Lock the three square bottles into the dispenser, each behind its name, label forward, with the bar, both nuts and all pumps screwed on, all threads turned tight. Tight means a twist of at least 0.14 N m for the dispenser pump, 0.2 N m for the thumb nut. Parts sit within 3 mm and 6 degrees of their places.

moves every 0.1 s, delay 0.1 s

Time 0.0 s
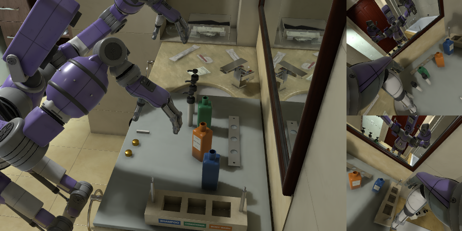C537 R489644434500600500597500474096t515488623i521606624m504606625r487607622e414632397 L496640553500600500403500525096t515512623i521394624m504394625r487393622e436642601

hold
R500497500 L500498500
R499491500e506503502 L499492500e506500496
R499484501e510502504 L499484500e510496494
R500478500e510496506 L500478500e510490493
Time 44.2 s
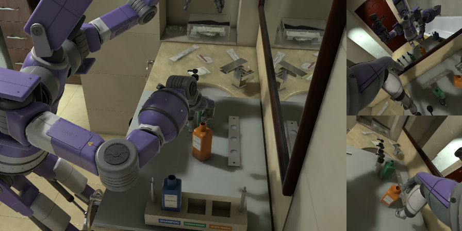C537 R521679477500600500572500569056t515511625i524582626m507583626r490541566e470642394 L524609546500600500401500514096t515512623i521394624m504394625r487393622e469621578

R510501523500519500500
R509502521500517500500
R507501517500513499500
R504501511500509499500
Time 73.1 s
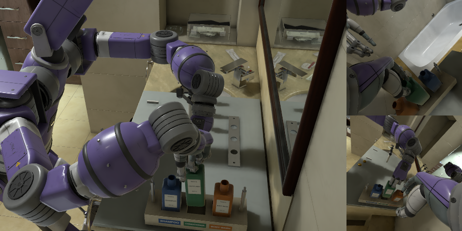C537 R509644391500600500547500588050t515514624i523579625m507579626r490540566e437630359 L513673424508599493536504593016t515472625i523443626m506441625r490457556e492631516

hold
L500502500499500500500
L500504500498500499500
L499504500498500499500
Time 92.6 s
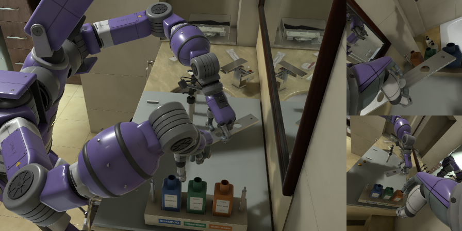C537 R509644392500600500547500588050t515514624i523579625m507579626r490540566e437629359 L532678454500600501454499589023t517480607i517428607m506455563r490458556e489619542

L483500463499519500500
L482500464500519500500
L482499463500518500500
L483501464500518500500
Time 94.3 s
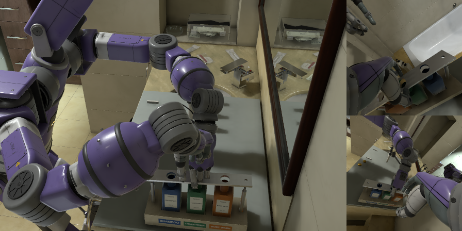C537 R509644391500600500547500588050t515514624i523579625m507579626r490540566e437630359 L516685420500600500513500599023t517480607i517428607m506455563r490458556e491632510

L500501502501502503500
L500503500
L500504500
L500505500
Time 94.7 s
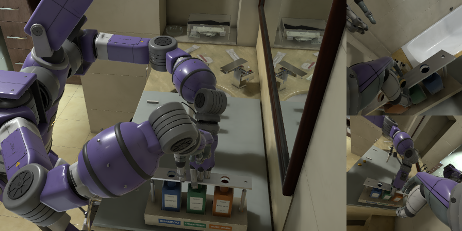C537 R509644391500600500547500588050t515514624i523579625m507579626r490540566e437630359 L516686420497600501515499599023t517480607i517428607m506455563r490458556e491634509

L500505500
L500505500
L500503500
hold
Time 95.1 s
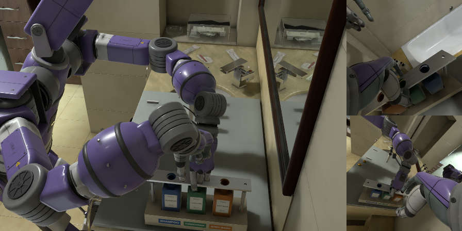C537 R509644391500600500547500588050t515514624i523579625m507579626r490540566e437630359 L516688420497600501515499599023t517480607i517428607m506455563r490458556e491635509

L500500500
hold
hold
hold
L501499501
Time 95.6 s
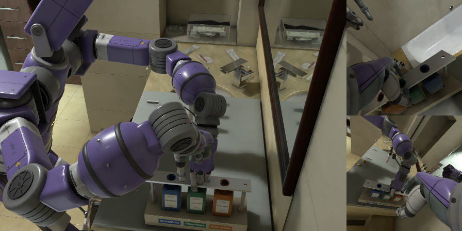C537 R509644391500600500547500588050t515514624i523579625m507579626r490540566e437630359 L516688420497600501515499599023t517480607i517428607m506455563r490458556e491635509

L501501501
L501503500
L500505500
L500505500
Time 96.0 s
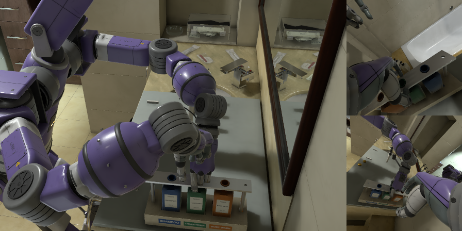C537 R509644391500600500547500588050t515514624i523579625m507579626r490540566e437630359 L516690420497600501515499599023t517480607i517428607m506455563r490458556e491636509

L500505500
L500505500
L500505500
L500505500t499488496m500500499r500499500
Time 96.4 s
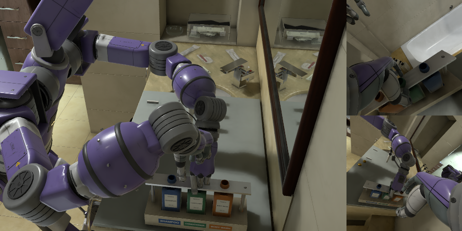C537 R509644391500600500547500588050t515514624i523579625m507579626r490540566e437630359 L516692420497600501515499599023t517480607i517428607m506455563r490458556e491637509

hold
L499501500
hold
hold
Li502511496
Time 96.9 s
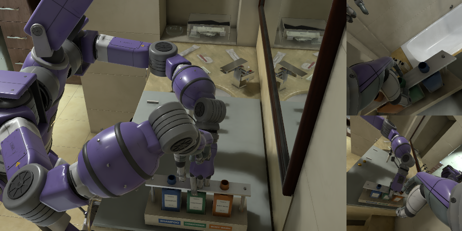C537 R509644391500600500547500588050t515514624i523579625m507579626r490540566e437630359 L516693420497600501514499599023t517479607i517427608m506455562r490457556e491638509

L500501500t500494498i501506498
Lt500501500i500501500
Li500499500
Lt500502500i500498500
Lt500503500i500497500
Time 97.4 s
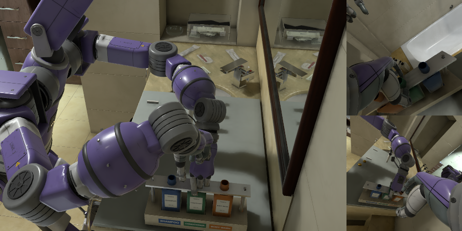C537 R509644391500600500547500588050t515514624i523579625m507579626r490540566e437630359 L516693420497600501515499599025t517481607i517427608m506455562r490457556e491638509

Lt499504500i499496500
Lt499504502i499495502m500500502r500502504
Li499496501m500501508r500503506
Lr500503507
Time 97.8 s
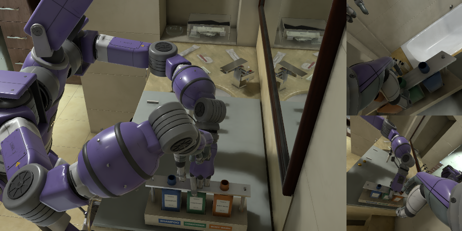C537 R509644391500600500547500588050t515514624i523579625m507579626r490540566e437630359 L516693420497600501515499599031t516485608i516421609m506456564r490459559e491638509

Li500499500m500501512r500501506
L500496500m500499510e501493498
L500487500501500501500m500498510
L500476501m500498508r500500501
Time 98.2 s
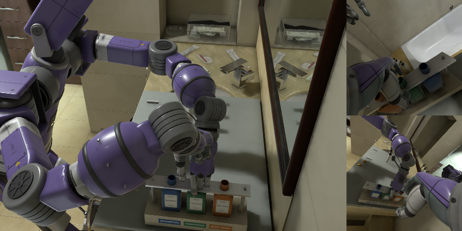C537 R509644391500600500547500588050t515514624i523579625m507579626r490540566e437630359 L516690420497600502515499599032t516485609i516421609m506456576r490460565e491635509

L500468503m500501500r500500501
L502467514500498500500m500501496
L504472529500497500500
L505478541500496499500e502484545
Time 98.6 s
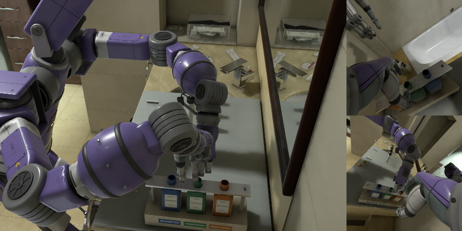C537 R509644391500600500547500588050t515514624i523579625m507579626r490540566e437630359 L517677426497600502512499599032t516485609i516421609m506456575r490460566e492629516

L506483548500494499500e500485550
L505488551500494500500e497490550
L506491552500494500500e494494549
L506491551500494500500e491495546
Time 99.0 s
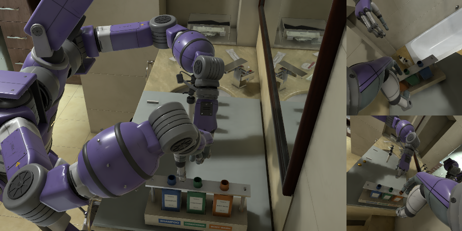C537 R509644392500600500547500588050t515514624i523579625m507579626r490540566e437629359 L519671447498600501504499600032t516485609i516421609m506456574r490460566e491624537

L506493552500494501500e488498546
L506492552500495500500e485497544
L506492552501495500500
L506491551501494500500
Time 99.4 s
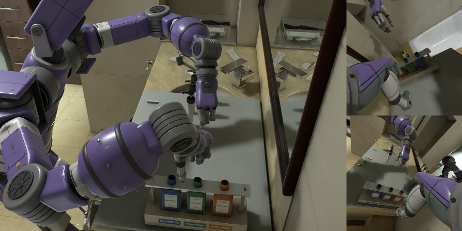C537 R509644392500600500547500588050t515514624i523579625m507579626r490540566e437629359 L522668470499600500495500600032t516485609i516421609m506456574r490460566e485622556

L505493551500494500500
L506492552500494500500e480499533
L506492552501494500500e478497531
L506493549501495500500
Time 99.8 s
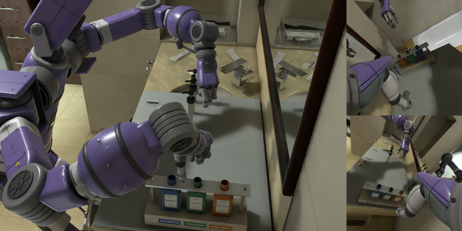C537 R509644392500600500547500588050t515514624i523579625m507579626r490540566e437629359 L524664492499600500486499599032t516485609i516421609m506456574r490460566e476623571

L506493549500495500500
L504494540500496500500
L503495528500497500500
L502498515501498500500
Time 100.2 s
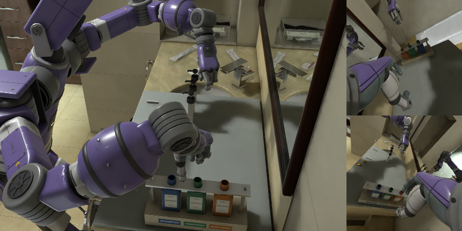C537 R509644392500600500547500588050t515514624i523579625m507579626r490540566e437629359 L526662509500600500480500598032t516485609i516421609m506456574r490460566e468624579

L501499507
hold
hold
hold
R501500503
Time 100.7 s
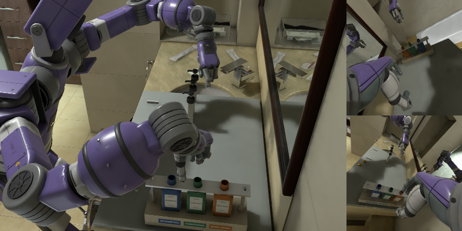C537 R509644391500600500547500588050t515514624i523579625m507579626r490540566e437629359 L526662510499600501479499598032t516485609i516421609m506456574r490460566e468624580

R504500514500499500500
R509500535499496499500
R512501558499494498500e524496514
R511501580499492498500e530493520
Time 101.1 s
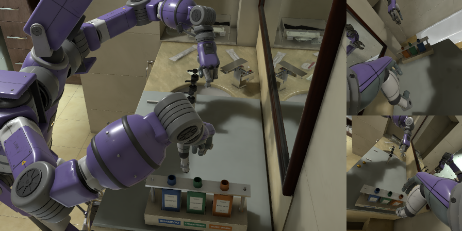C537 R512644405501600499543500591050t515514624i523579625m507579626r490540566e443629362 L526662510499600501479499598032t516485609i516421609m506456574r490460566e468624580

R504502598499489497500e537492528
R492504614500487497500e539491534
R475507620501485497500e539489540
R458510621501483498500e537489544
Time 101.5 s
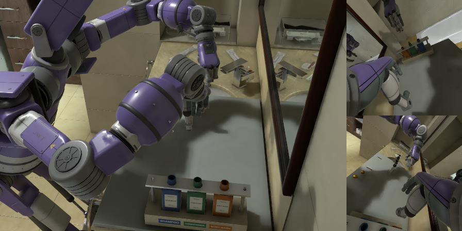C537 R509646451505600498525501597050t515515624i523579625m507579626r490540566e459625376 L526662510499600501479499598032t516485609i516421609m506456574r490460566e468624580

R443514612502482500500e533487547
R432518595502483501500e527488546 Le498496500
R427520578501483502500e521487543
R429520559501485503500e516490541
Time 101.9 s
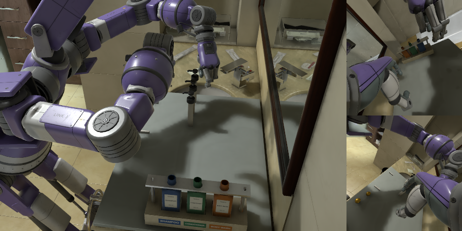C537 R483653492505600500500500600050t515515624i523579625m507579626r490541566e471619396 L526661510500600501479499598032t516485609i516421609m506456574r490460566e468623580

R440519540500488504500e511493531
R457513524500492504500e507496522
R475508512501495503500e504500512
R490503504501498501500
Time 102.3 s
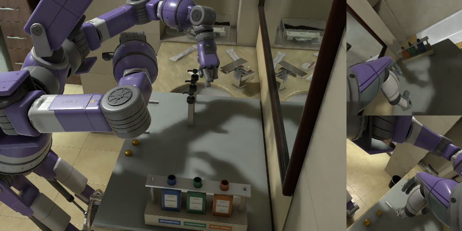C537 R463659504500600500487500599050t515515624i523579625m507579626r490540566e474616407 L526662510499600501479499598032t516485609i516421609m506456574r490460566e468623580

hold
hold
R501501500
R500510500t500497500i500503500m499503499
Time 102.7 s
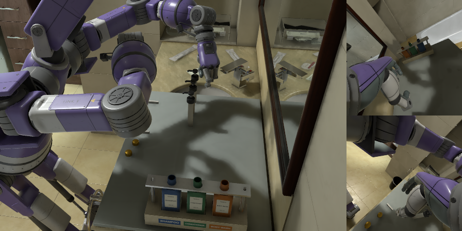C537 R463659505500600500487500599050t515515624i523579625m507579626r490540566e474616407 L526661510499600501479499598032t516485609i516421609m506456574r490460566e468623580

R500521500
R500535500
R501545500m500501500
R500550500e503528500
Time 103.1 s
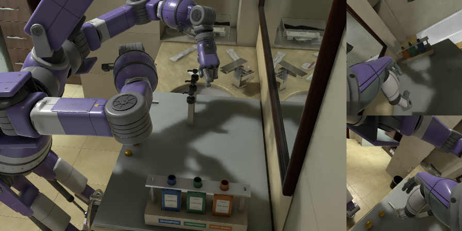C537 R463673505500600500487500599055t515512624i523582625m506582625r490541566e476624407 L526662510499600501479499598032t516485609i516421609m506456574r490460566e468623580

R500551500e502527500
R499552500e501528501
R500551500e500529502
R500550500e498532502
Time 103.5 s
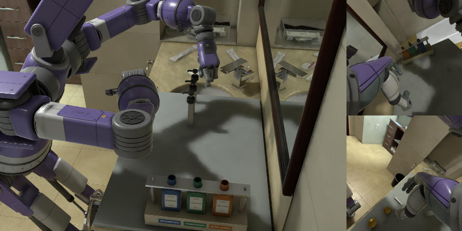C537 R463695505500600500487500599055t515512624i523582625m506583625r490540566e476637408 L526661510500600501479499598032t516485609i516421609m506456574r490460566e468623580

R500546500e497530502
R500534500501500500500e497521502
R500524500
R500511500500500500500
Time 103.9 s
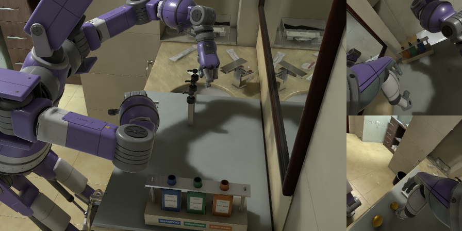C537 R463711505500600501487499599055t515512624i523582625m506583625r490540566e475646409 L526662510499600501479499598032t516485609i516421609m506456574r490460566e468623580

R500504500
hold
hold
hold
R500506499t500505500i500495500m500495500
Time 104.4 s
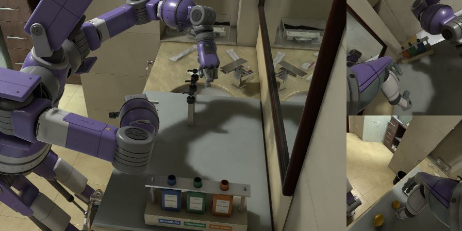C537 R463712505500600500487500599055t515512624i523582625m506583625r490540566e475647409 L526662510499600501479499598032t516485609i516421609m506456574r490460566e468623580

R501513498
R501520498t500505500i500495500m500495500
R501524498t500504500i500495500m500495500
R500520499t500504500i500495500m500495500
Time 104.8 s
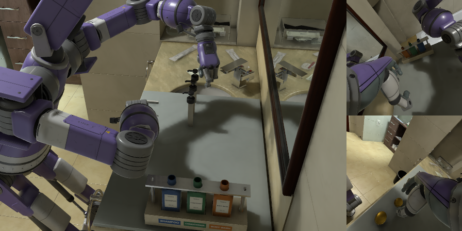C537 R463719504499600500487500599044t515517624i523576625m506577625r490540566e474652409 L526662510499600501479499598032t516485609i516421609m506456574r490460566e468623580

R500514500t500504500i500495500m500495500
R500507500t500504500i500496500m500495500
Rt500504500i500496500m500496500
Rt500504500i500496500m500496500
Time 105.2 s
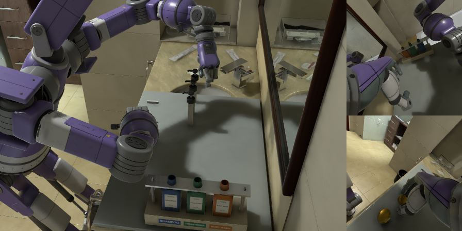C537 R463723504500600500487500599033t515522625i523570625m506570625r490540566e473654409 L526661510499600501479499598032t516485609i516421609m506456574r490460566e468623580

Rt500505500i500496500m500496500
Rt500505500i500496500m500496500
Rt500505500i500496500m500496500
Rt500505500i500496500m500496500
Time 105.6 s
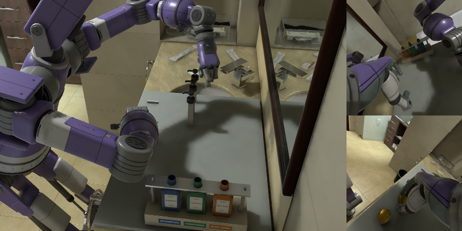C537 R463723504500600500487500599023t515527625i523566625m506566625r490540566e473654409 L526662510499600501479499598032t516485609i516421609m506456574r490460566e468623580

Rt500505500i500495500m500495500
Rt500501500i500499500m501500500
Rt500505498i500498499m500498499
R500498500t500510497i499496499m500496498r500500497
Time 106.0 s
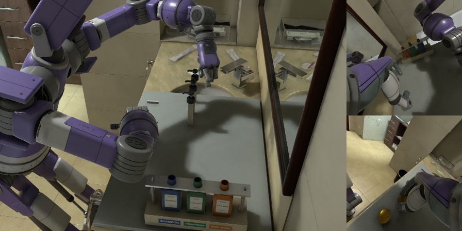C537 R463723504500600500487500599021t515528625i524564626m506564625r490540566e473654409 L526662510499600501479499598032t516485609i516421609m506456574r490460566e468623580

R500489500t501514496i499494498m499494498
R500476500r500500497
R500461500i499493498m500493498r500500497e506473498
R500450501e507465498
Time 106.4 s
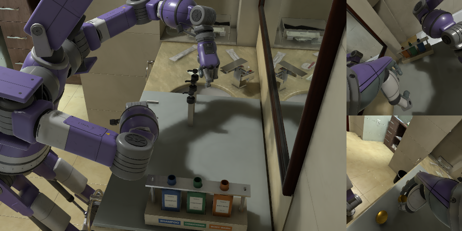C537 R463714504500600500487500599018t515530624i524563625m506564625r490541562e474648408 L526662510499600501479499598032t516485609i516421609m506456574r490460566e468623580

R500444500r500500497 L500500500
R501444499r500501497
R505445495
R511450489500501500500
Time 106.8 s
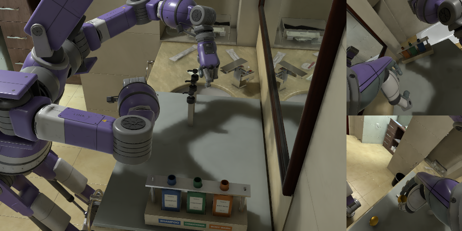C537 R464690503500600500487500599018t515530624i524563625m506563625r490541558e476634406 L526662510499600501479499598032t516485609i516421609m506456574r490460566e468623580

R521459478500507500500i499494498r500501498
R530472469499512500500e487482469
R536483463499515500500e484489466
R539491462500515500500e482496465
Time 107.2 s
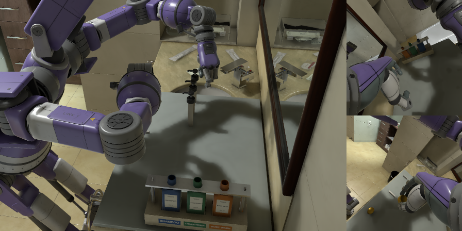C537 R475677491500600500502500600018t515530624i523563625m506563625r490542556e470626393 L526662510499600501479499598032t516485609i516421609m506456574r490460566e468623580

R539497461500514500500e482501469
R540499459500514500500e482500473
R540500459500514500500
R539500459500514500500
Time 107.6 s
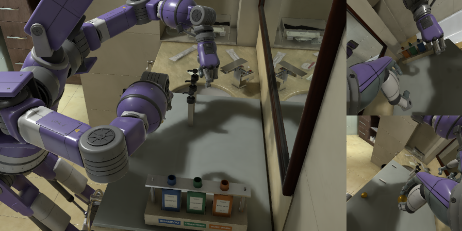C537 R492676474500600501523499597018t515530624i523563625m506563625r490542556e462627381 L526662510499600501479499598032t516485609i516421609m506456574r490460566e468623580

R538500461499513500500
R539499461499513500500
R539499461499514500500e490500489
R539500459500514499500e491498491
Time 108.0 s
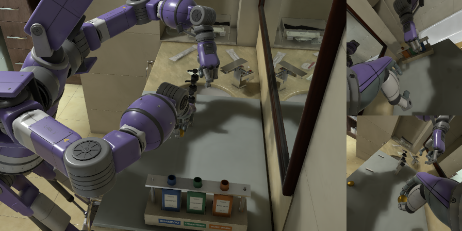C537 R509676457499600500542500591018t515530624i523563625m506563625r490542556e457628375 L526662510499600501479499598032t516485609i516421609m506456574r490460566e468623580

R539500460500514499500
R539500461500514500500
R540500460499514500500
R540500460499513499500
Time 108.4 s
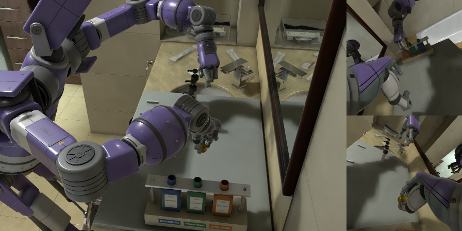C537 R526676440499600500559500581018t515530624i523563625m506563625r490542556e456629373 L526662510499600501479499598032t516485609i516421609m506456574r490460566e468623580

R539500460499514499500
R539501460500514499500e505499505
R538505461500515499500
R534509465499514499500
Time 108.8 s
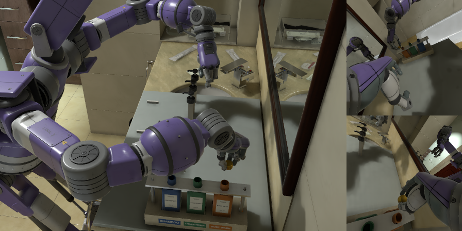C537 R542677423500600500574500567018t515530624i523563625m506563625r490542556e458630375 L526662510499600501479499598032t516485609i516421609m506456574r490460566e468623580

R525511476499509500500t503513497i499495499m499493497r500501499
R514513487
R506510495
hold
